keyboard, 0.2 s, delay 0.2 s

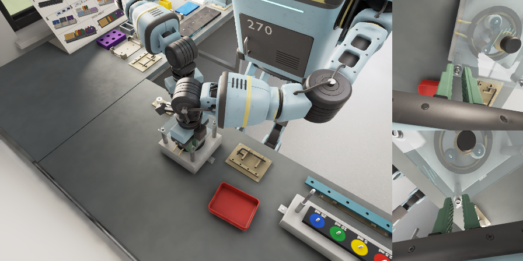R -55 642 593, 0 100 0, -89 0 -45, 16. L -34 644 425, 0 100 0, 61 0 79, 16. Base. Camera 781, -3 80 60, 100 3 0

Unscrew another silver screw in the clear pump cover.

R> e24 x1 L> e25
